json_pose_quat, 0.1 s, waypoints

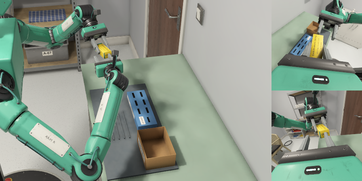R 488 67 319, -15 98 -8, 99 16 0, 52. L 498 138 316, 29 -81 -52, -94 -34 0, 37. Base. Camera 352 -1312 1214, 16 77 -61, 98 -19 2
{"right": {"position": [0.488, 0.067, 0.319], "rotation": [0.515, -0.478, -0.559, -0.440], "gripper": 0.052}, "left": {"position": [0.498, 0.138, 0.316], "rotation": [0.283, 0.712, -0.500, 0.402], "gripper": 0.037}, "base": [0.000, 0.000, 0.000]}

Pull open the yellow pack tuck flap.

{"right": {"position": [0.517, 0.071, 0.319], "rotation": [0.554, -0.433, -0.592, -0.394]}, "left": {"rotation": [0.279, 0.711, -0.503, 0.404], "gripper": 0.030}}
